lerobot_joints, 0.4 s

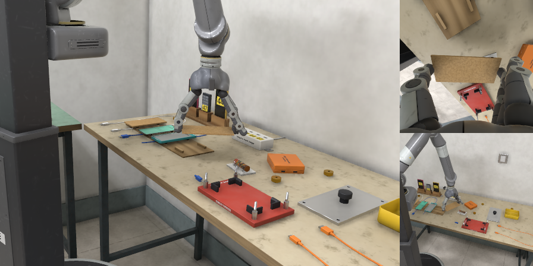R joints 48 39 -5 126 11 17 -23, 309 -333 123, 1 -1 -100, 66 -75 1, 145, tips 0 -86 176, 30 102 174, 0 83 179, -30 102 174. Torso joints 888. Base. Camera -626 -1009 458, 76 57 -30, 61 -79 5
{"j1.pos": 48.4, "j2.pos": 39.2, "j3.pos": -5.4, "j4.pos": 126.2, "j5.pos": 10.9, "j6.pos": 16.8, "j7.pos": -23.1, "grip.pos": 95, "thumb_x.pos": 0.0, "thumb_y.pos": -85.8, "thumb_z.pos": 176.0, "index_x.pos": 30.3, "index_y.pos": 102.0, "index_z.pos": 173.9, "middle_x.pos": 0.0, "middle_y.pos": 82.6, "middle_z.pos": 178.8, "ring_x.pos": -30.3, "ring_y.pos": 102.0, "ring_z.pos": 173.9, "t1.pos": 887.8, "forward.pos": 0.0, "left.pos": 0.0, "turn_left.pos": 0.0}

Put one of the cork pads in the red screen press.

{"j1.pos": 55.5, "j2.pos": 42.9, "j3.pos": -11.5, "j4.pos": 117.2, "j5.pos": 15.4, "j6.pos": 24.8, "j7.pos": -17.0, "grip.pos": 85, "thumb_x.pos": 0.0, "thumb_y.pos": -77.6, "thumb_z.pos": 179.3, "index_x.pos": 30.3, "index_y.pos": 107.7, "index_z.pos": 169.5, "middle_x.pos": 0.0, "middle_y.pos": 70.0, "middle_z.pos": 181.9, "ring_x.pos": -30.3, "ring_y.pos": 107.7, "ring_z.pos": 169.5, "t1.pos": 887.8, "forward.pos": 0.0, "left.pos": 0.0, "turn_left.pos": 0.0}
